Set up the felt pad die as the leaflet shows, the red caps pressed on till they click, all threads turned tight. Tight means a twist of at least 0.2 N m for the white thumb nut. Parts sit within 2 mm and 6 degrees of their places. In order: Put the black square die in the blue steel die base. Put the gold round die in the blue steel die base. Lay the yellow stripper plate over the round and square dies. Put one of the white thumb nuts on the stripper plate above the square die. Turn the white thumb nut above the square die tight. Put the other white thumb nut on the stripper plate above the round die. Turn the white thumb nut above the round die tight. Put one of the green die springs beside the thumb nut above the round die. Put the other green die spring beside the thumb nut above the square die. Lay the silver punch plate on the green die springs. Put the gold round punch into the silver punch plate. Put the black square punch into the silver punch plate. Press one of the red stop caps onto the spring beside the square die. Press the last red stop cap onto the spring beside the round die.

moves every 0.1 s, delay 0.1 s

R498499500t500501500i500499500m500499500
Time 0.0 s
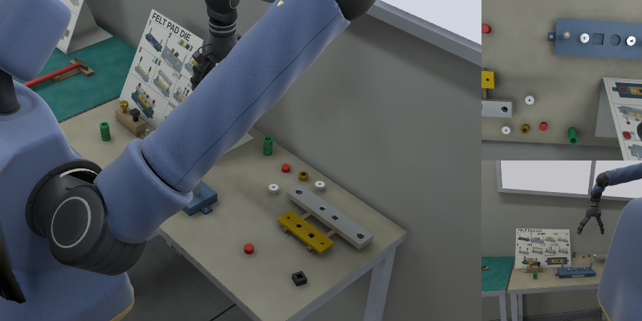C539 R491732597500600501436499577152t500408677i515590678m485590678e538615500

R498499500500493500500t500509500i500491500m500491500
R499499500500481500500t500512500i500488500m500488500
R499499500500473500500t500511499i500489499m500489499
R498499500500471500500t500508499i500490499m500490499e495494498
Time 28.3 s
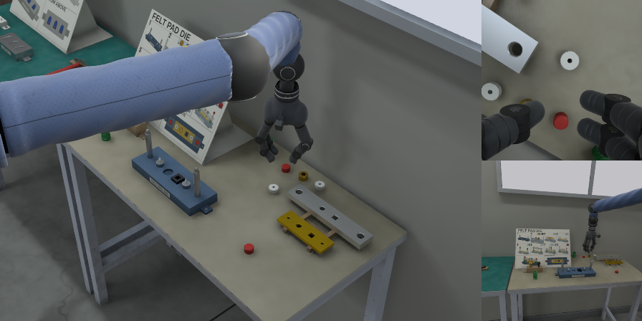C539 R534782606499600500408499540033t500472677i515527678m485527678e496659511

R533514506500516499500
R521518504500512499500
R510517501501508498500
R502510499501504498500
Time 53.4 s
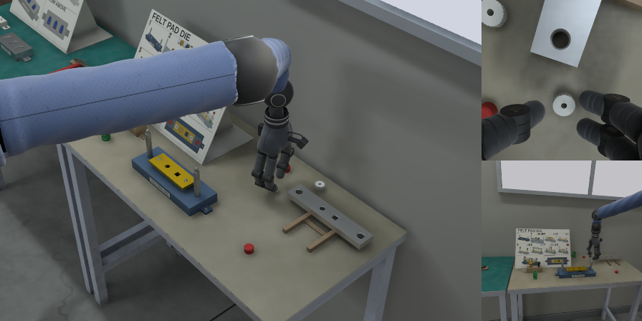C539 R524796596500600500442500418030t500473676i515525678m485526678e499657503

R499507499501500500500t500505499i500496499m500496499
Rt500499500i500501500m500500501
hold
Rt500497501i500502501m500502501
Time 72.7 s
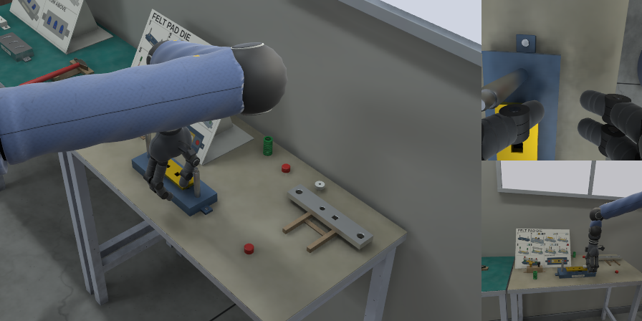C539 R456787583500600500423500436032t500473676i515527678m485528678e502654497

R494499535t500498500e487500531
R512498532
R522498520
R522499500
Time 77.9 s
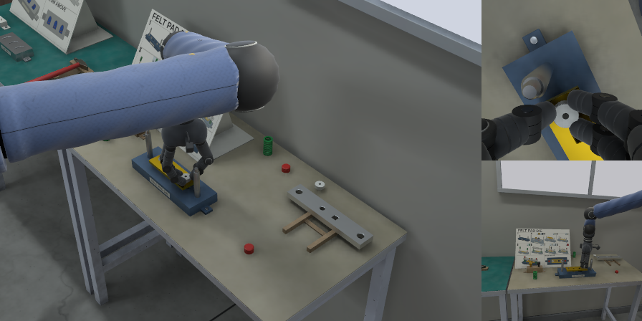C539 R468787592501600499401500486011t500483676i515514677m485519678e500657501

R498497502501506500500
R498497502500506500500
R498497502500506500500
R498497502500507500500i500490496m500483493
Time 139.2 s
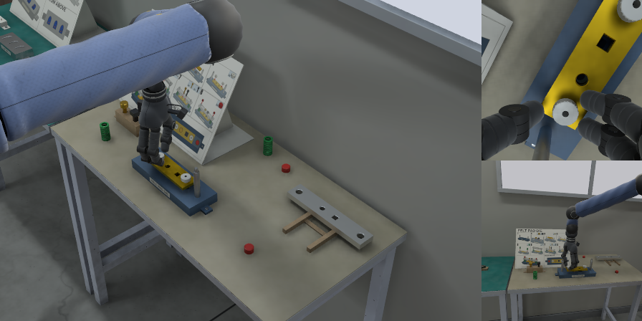C539 R448787616500600500467500406034t500471676i515527678m485528678e485649528

hold
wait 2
R499498499500501499500t500504500i500495500m500494500
R500498500500502499500
R499498500500503500500t500504500i500495500m500494500
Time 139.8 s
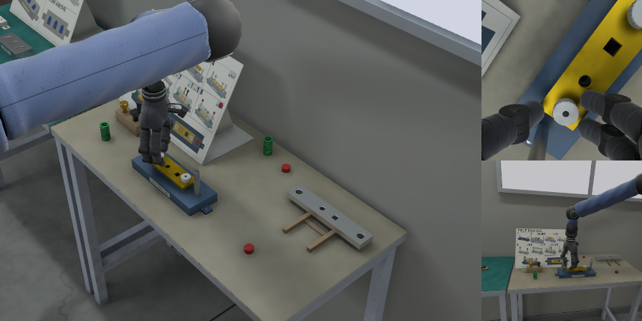C539 R448787616500600500469500405030t500473676i515525678m485525678e485649528

R499498500500503500500t500504500i500495500m500494500
R499499499500503500500t500504501i500495500m500494500
R499499499500504500500t500504500i500495500m500499499
R499499500501508500500t500505500i500500499m500500499
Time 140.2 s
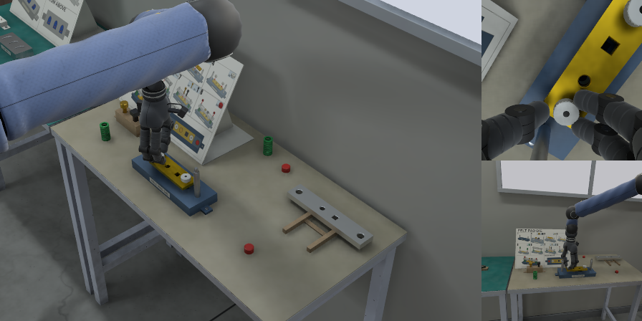C539 R448787616500600500465500406020t500478677i515520678m485520679e485649528

R499499500501513499500t500505500i500501500
R499499500500516499500t500505500
R499498500500516500500t500503499i500497499m500497499
R499498499500516500500t500509496i500490497m500491497
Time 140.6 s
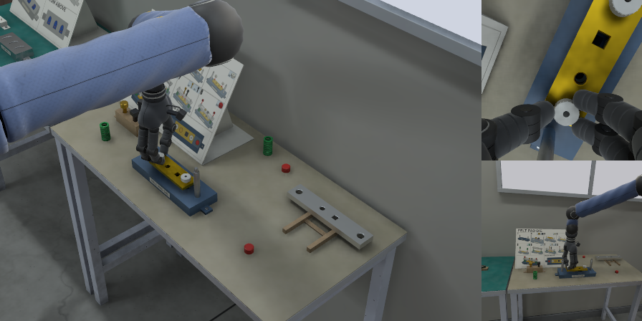C539 R448787616501600500448501415016t500482677i515521678m485521678e486652527

R499498498500516500500t500516492i500484494m500485495
R498498499500517500500t500519491i500484494m500484494e500504501
R498498499500517500500t500520491i500484494
R498498500500516500500t500519491
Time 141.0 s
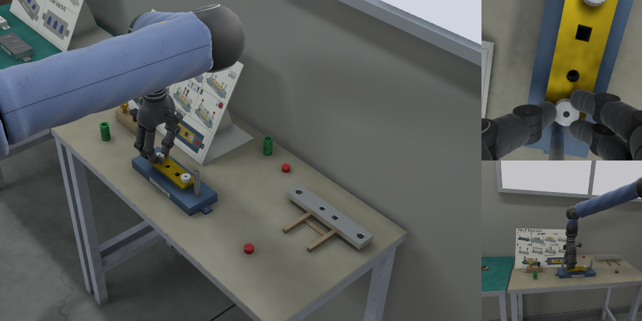C539 R448787616500600500429500429011t500484676i515517677m485518677e486653526

R498498500500516500500
R498498500500513499500m500484494
R498498500500495500500
R498498500i500487495
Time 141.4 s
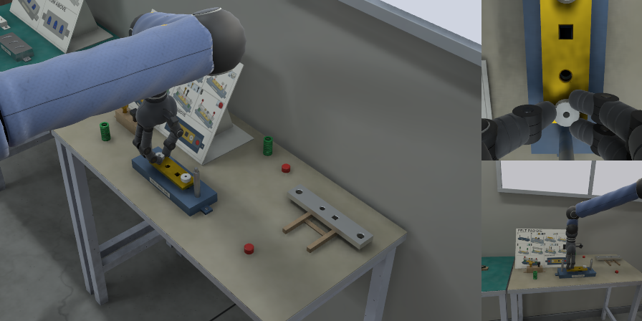C539 R449787615501600500418500442012t500483676i515516677m485519677e487654526

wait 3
Rt500510496i500493498m500492498
R498497500t500499500i500499500m500499500
Rt500498500i500501500m500501500
R499495500t500498500i500503500m500503500
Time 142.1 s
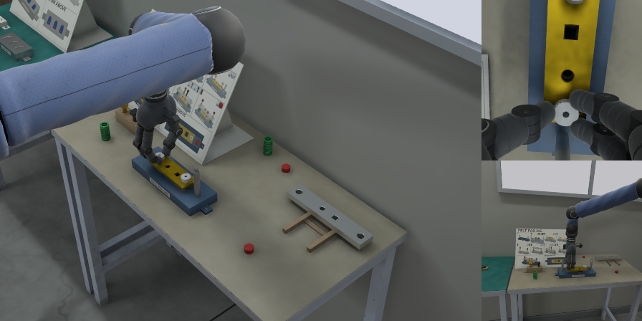C539 R449787615500600500423500436015t500481676i515517678m485520678e487654526

R499484501t500497500i500504500m500504500
R497472502t500492500i500509500m500508500
R489464509t500492500i500509500e496482506
R480465518t500494500i500506500m500503500e487482517
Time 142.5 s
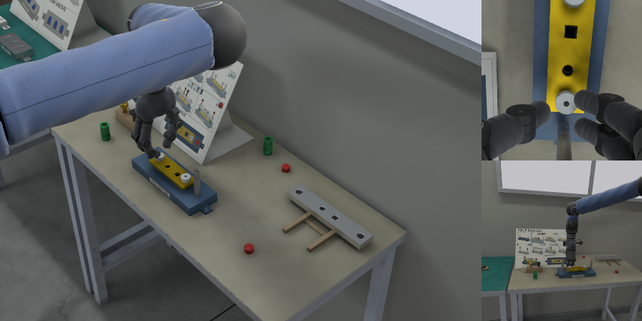C539 R447778617500600500423500436029t500474676i515525678m485527678e487649526

R470474528m500501500
R465487533
R462493537
R461500536
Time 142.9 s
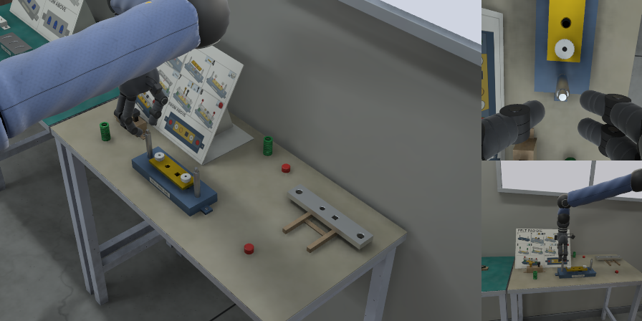C539 R434771630500600500423500436033t500471676i515527678m485528678e476646539

R461501535e465506537
R461501534e463505536
R460502534
R460505532501500499500
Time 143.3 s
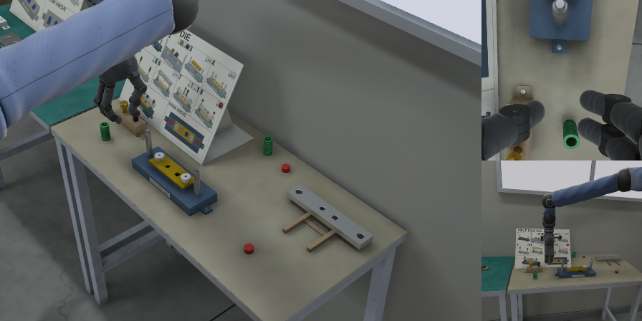C539 R418772645500600499423499436033t500471676i515527678m485528678e461648554

R465511526
R472517520
R483520511
R492519504
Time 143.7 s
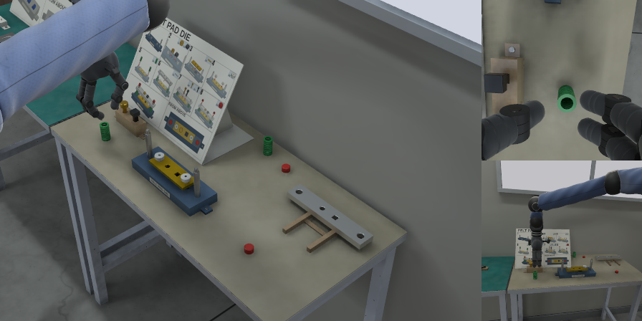C539 R406779654500600499423500436033t500471676i515527678m485528678e449654563

R497511500
hold
R499499499
hold
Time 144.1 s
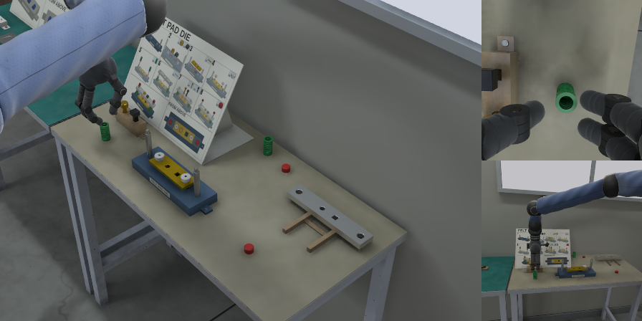C539 R406782655500600500423500436033t500471676i515527678m485528678e449656563

hold
hold
hold
R500498499
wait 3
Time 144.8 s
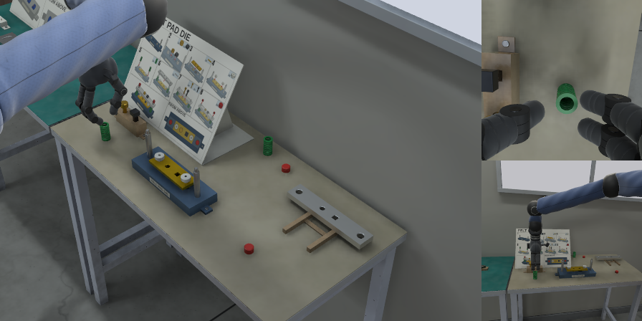C539 R406782655500600500423500436033t500471676i515527678m485528678e449656563

R497511499500499500500t500502500i500499500m500499500
R496523499t500505499i500497499m500496499
R497527499t500501500i500499500m500499500
R499519500501500500500t500504499i500496499m500496499e495511502
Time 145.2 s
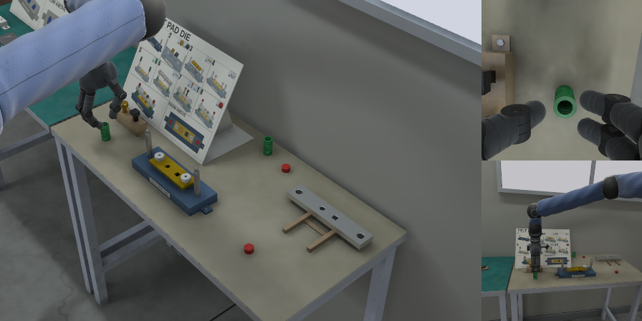C539 R406789654500600500424500435029t500474676i515526678m485526678e447661564

R498510499t500498501i500500501m500500501e497507501
hold
hold
Rt500499500
